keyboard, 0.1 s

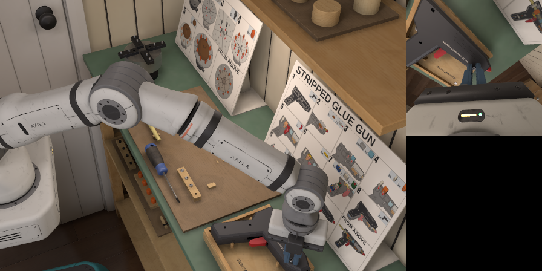R 188 961 627, 0 100 1, 96 0 -28, 8. Base. Camera 1035, 0 69 72, 100 0 0

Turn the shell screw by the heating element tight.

> e12 x7
